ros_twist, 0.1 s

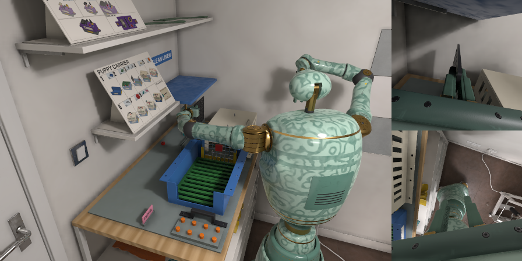R 439 -171 1198, 0 1 -100, -3 -100 -1, 29. L 749 366 1083, 86 -52 -4, -52 -86 0, 6. Base. Camera -854 656 1728, 88 -16 -45, -18 -98 -1

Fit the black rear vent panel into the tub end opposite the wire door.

right_twist: {linear: {x: 0.000, y: 0.000, z: 0.000}, angular: {x: 0.00, y: 0.00, z: 0.00}}
right_gripper: {position: 0.029}
left_twist: {linear: {x: -0.083, y: 0.008, z: 0.079}, angular: {x: 0.00, y: 0.00, z: 0.00}}
left_gripper: {position: 0.000}
cmd_vel: {linear: {x: 0.000, y: 0.000}, angular: {z: 0.00}}
